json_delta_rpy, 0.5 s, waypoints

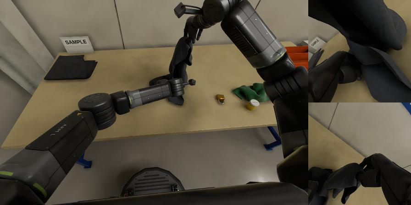R 591 -199 299, 13 0 -99, 99 1 13, 0, tips 21 52 120, 20 69 124, 3 54 126, -13 57 121, -27 59 110. L 554 -108 18, 10 3 -99, -96 -26 -11, 0, tips 16 -61 118, 21 -74 125, 5 -39 121, -12 -57 122, -28 -59 109. Base. Head -5 52. Camera 82 -8 585, 59 -5 -81, -9 -100 0

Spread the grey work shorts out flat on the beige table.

{"right": {"position": {"x": 1.2, "y": -3.7, "z": 18.5}, "rotation": {"roll": -0.1, "pitch": -1.7, "yaw": 0.0}, "grip": 0.01, "thumb": {"thumb_x": -1.2, "thumb_y": 21.7, "thumb_z": -13.9}, "index": {"index_x": 0.0, "index_y": -13.2, "index_z": -3.4}, "middle": {"middle_x": 1.3, "middle_y": -11.8, "middle_z": -6.2}, "little": {"little_x": 0.1, "little_y": 0.0, "little_z": 0.0}}, "left": {"position": {"x": 1.6, "y": 15.5, "z": 65.4}, "rotation": {"roll": 0.0, "pitch": 0.5, "yaw": 0.0}, "thumb": {"thumb_x": 2.7, "thumb_y": -14.4, "thumb_z": -10.0}, "index": {"index_x": -0.3, "index_y": 15.0, "index_z": -3.4}, "middle": {"middle_x": 0.6, "middle_y": 1.1, "middle_z": -0.3}, "ring": {"ring_x": 0.0, "ring_y": 0.1, "ring_z": 0.0}, "little": {"little_x": 0.1, "little_y": 0.6, "little_z": 0.0}}, "base": {"forward": -0.1, "left": -0.2, "turn_left": 0.0}, "head": {"pan": 0.9, "tilt": -0.8}}
